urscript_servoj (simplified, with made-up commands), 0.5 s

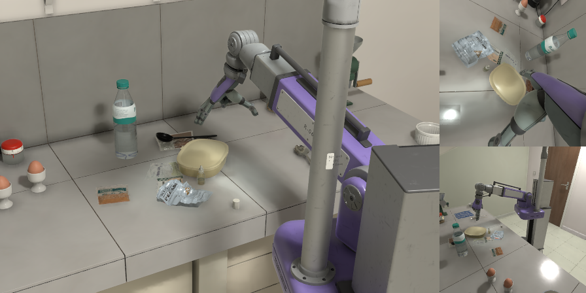R joints -24 106 82 5 -90 -50, 574 237 173, 4 -41 -91, 32 87 -38, 93, tips 19 -20 118, 27 137 96, 20 149 93, -8 26 68, -18 29 64. Torso joints 547. Camera -997 510 906, 88 -13 -46, -14 -99 2
servoj([-0.4145, 1.8473, 0.082, 0.0870, -1.5636, -0.8809])
rq_move(0)
set_thumb([0.019, -0.020, 0.118])
set_index([0.027, 0.137, 0.096])
set_middle([0.020, 0.149, 0.093])
set_ring([-0.008, 0.026, 0.068])
set_little([-0.018, 0.029, 0.064])
set_torso([0.547])

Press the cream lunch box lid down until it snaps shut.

servoj([-0.3899, 1.8782, 0.071, 0.1489, -1.5538, -0.8809])
set_middle([0.021, 0.148, 0.094])
set_little([-0.017, 0.029, 0.064])
